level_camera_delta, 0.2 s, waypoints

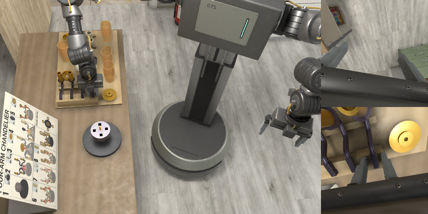R -239 1302 878, 0 100 0, 99 0 12, 30. L 448 924 480, 0 100 0, 94 0 -34, 110. Base. Camera 1369, 5 85 53, 100 -6 0

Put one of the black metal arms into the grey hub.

R500500500500500500470 L500500500500500500500 B500500500
